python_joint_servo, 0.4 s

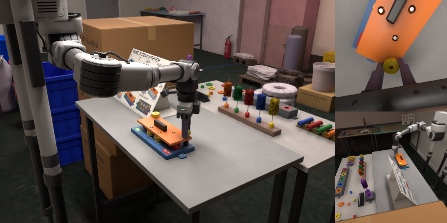R joints 98 90 -100 122 -96 81 -109, 563 -249 71, 0 0 -100, 73 68 0, 32. Torso joints 681. Base. Camera -26 -1035 550, 50 78 -38, 84 -55 0
arm.servo_j([1.712, 1.565, -1.754, 2.122, -1.674, 1.418, -1.899])
arm.gripper.move(0.032)
torso.move(0.681)
base.move(0.000, 0.000, 0.000)

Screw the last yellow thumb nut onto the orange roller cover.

arm.servo_j([1.717, 1.524, -1.740, 2.120, -1.703, 1.452, -1.032])
arm.gripper.move(0.000)
torso.move(0.684)
